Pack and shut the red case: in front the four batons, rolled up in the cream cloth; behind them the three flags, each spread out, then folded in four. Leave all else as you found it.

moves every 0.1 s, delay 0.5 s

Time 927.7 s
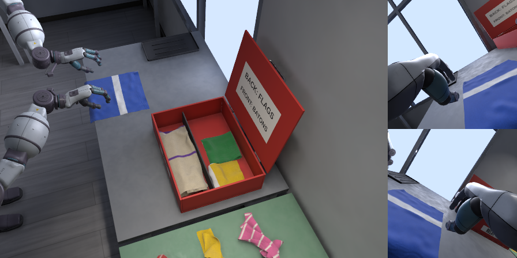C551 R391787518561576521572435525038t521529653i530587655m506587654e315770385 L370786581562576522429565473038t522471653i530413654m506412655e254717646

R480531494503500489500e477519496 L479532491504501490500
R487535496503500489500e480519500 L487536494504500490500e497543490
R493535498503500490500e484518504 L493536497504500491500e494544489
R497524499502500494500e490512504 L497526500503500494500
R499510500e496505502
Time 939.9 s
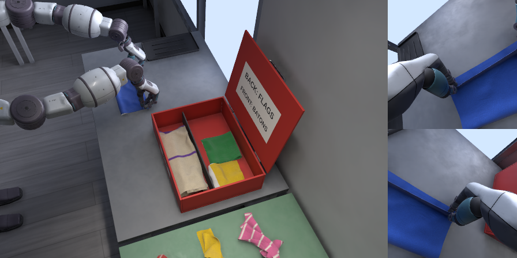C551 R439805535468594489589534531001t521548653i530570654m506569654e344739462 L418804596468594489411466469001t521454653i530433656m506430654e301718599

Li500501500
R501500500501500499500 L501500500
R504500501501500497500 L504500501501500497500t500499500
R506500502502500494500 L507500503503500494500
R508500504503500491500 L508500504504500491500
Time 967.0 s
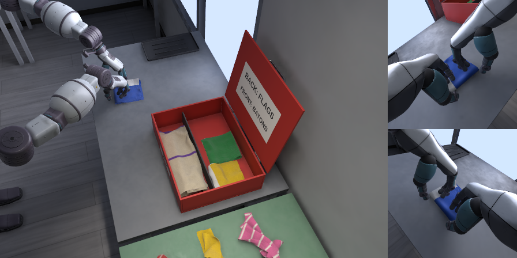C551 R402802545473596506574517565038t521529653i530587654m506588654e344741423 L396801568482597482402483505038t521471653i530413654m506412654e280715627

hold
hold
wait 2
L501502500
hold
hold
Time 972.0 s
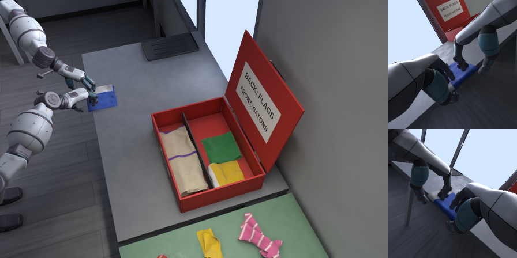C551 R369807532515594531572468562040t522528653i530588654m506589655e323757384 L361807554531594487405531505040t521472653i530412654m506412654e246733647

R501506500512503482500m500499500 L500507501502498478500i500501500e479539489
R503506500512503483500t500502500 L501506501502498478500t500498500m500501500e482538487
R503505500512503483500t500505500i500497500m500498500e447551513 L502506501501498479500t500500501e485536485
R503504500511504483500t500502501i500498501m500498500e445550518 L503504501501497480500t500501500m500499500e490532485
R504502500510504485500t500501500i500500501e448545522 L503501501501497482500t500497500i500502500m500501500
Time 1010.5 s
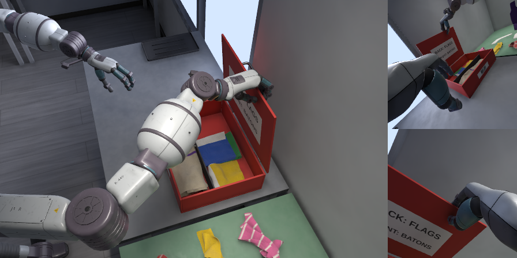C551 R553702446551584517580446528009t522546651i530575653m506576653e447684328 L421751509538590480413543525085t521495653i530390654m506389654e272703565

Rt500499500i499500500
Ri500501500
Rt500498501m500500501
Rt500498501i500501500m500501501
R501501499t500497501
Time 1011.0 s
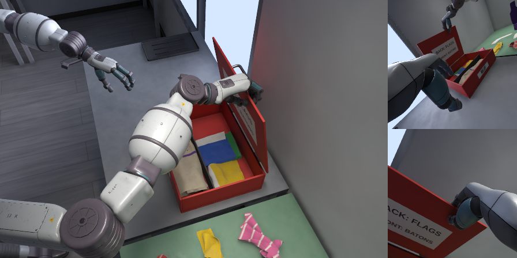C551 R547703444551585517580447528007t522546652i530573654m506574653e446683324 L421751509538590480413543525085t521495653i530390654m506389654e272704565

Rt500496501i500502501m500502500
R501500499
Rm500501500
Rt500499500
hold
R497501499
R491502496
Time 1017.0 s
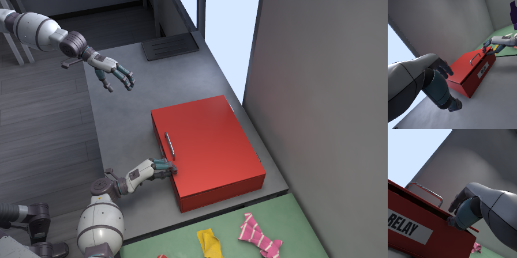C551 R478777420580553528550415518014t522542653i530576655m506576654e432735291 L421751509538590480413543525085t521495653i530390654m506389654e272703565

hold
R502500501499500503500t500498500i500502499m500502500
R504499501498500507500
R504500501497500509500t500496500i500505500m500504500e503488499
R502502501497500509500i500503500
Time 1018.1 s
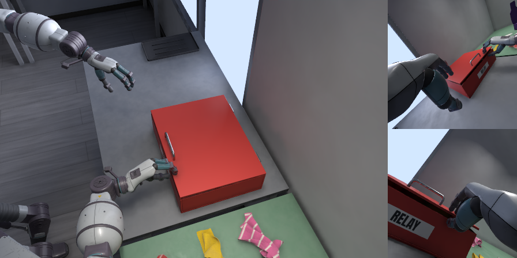C551 R478779420573563525559422521025t521536653i530581654m506581654e433731290 L421751509538590480413542525085t521495653i530390654m506389654e272704565

R501506500
Rm500496499
Ri500498499
hold
Rm500496498
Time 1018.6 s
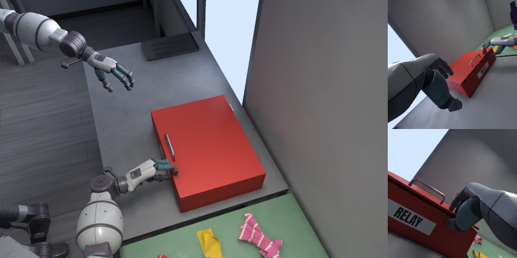C551 R478781419573564525560423521026t521536653i530581655m506582655e433733291 L421751509538590480413543525085t521495653i530390654m506389654e272704565

R500500499
R499496499
R497491497500499502500t500496500i500504499m501501499
R495486496500497503500t500492500i500509500m501507500e497485488
R494483493499495504500t500490500i500512500m500512501
R493482492498494505500t500489500i500511500m500513501
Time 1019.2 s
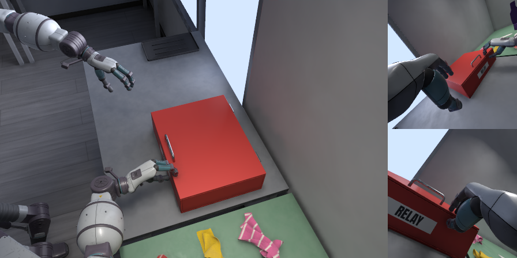C551 R478782420573564525560423521025t521536653i530580655m506581655e432733291 L421751509538590480413543525085t521495653i530390654m506389654e272704565

R493483490498494505500t500489500i500511500m499513500
R493483490498494505500t500489500i500511500m500512500
R494485489498494505500t500489500i500511500m500511500
R495485489498494505500t500489500i500511500m500511500
R495485488499494505500t500490500i500509500m500509500e485480478
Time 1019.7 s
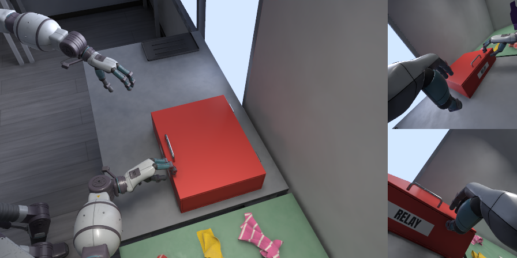C551 R476776418569567527562426525042t521527653i530589654m506588654e430727284 L421751509538590480413543525085t521495653i530390654m506389654e272703565

R495485487499495505500
R495486487498495505500
R494487487498494505500
R495486486499494505500
R495487485499494505500
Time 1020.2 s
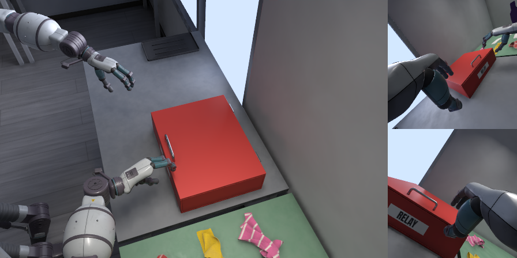C551 R472769413560574531565432534077t521510653i530607654m506607654e423718273 L421751509538590480413543525085t521495653i530390654m506389654e272703565

R496487485498494505500
R496488485498494505500
R496489485498494505500
R496489484498494505500
R496489484498495505500
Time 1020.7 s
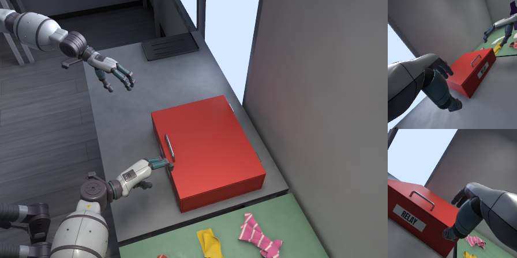C551 R469762406551579535567439542085t521505653i530611654m506611654e414711262 L421751509538590480413543525085t521495653i530390654m506389654e272703565

R496490483498495506500
R496492483498494505500
R498492483499494505500
R498494486499495504500
R499496493
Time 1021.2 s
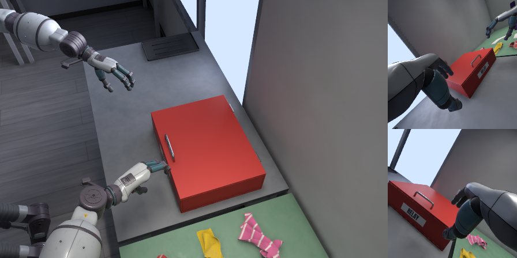C551 R467756398540584536567446551085t521505653i530611654m506611654e403706252 L421751509538590480413543525085t521495653i530390654m506389654e272703565

hold
hold
hold
hold
hold
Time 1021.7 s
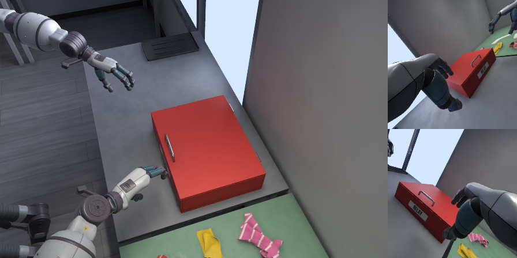C551 R464753391530588537566453558085t521505653i530611654m506611654e395704246 L421751509538590480413543525085t521495653i530390654m506389654e272703565

hold
hold
hold
hold
hold
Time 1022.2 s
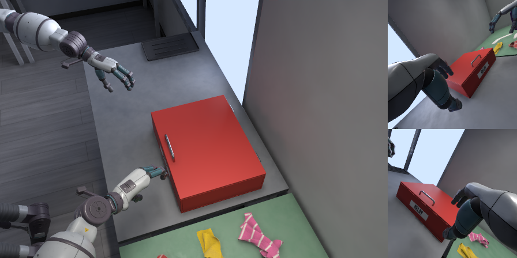C551 R465753391530588537566453558085t521505653i530611654m506611654e395704246 L421751509538590480413543525085t521495653i530390654m506389654e272703565

hold
hold
hold
hold
hold
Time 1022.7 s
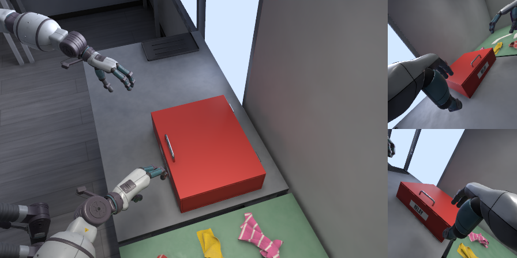C551 R465753391530588537566453558085t521505653i530611654m506611654e395704247 L421751509538590480413543525085t521495653i530390654m506389654e272703565

done
